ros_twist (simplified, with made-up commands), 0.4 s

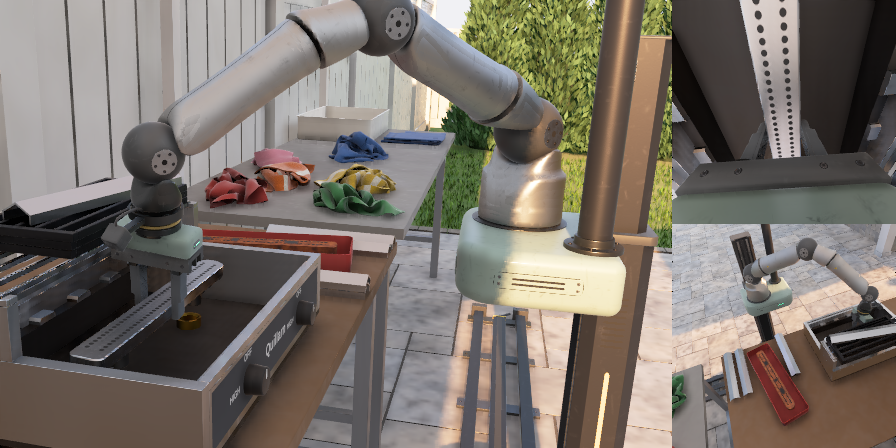R 531 421 77, 8 -17 -98, 100 -2 9, 44. Camera 111 1259 441, 20 -95 -26, -98 -21 3

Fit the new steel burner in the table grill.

twist: {linear: {x: 0.015, y: -0.001, z: -0.065}, angular: {x: 0.00, y: 0.00, z: 0.00}}
gripper: {position: 0.033}
